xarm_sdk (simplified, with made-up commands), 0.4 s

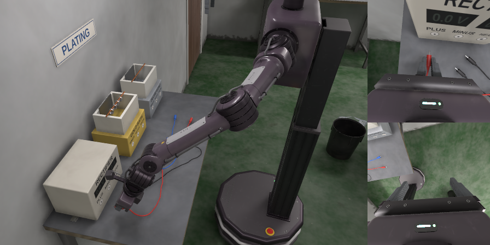R 461 -390 447, 0 0 -100, 0 -100 0, 110. L 501 648 63, 48 6 -87, 11 -99 0, 12. Base. Camera 80 1158 925, 26 -74 -62, -95 -32 -1
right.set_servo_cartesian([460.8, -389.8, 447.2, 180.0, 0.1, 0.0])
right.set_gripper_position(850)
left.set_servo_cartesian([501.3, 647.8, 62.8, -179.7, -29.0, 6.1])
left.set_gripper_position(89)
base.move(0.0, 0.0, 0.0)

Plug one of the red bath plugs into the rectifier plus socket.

right.set_servo_cartesian([462.0, -389.5, 446.8, 180.0, 0.0, 0.0])
left.set_servo_cartesian([525.4, 642.2, 54.2, -179.8, -29.9, 6.1])
left.set_gripper_position(0)
base.move(-0.1, 0.1, 0.0)
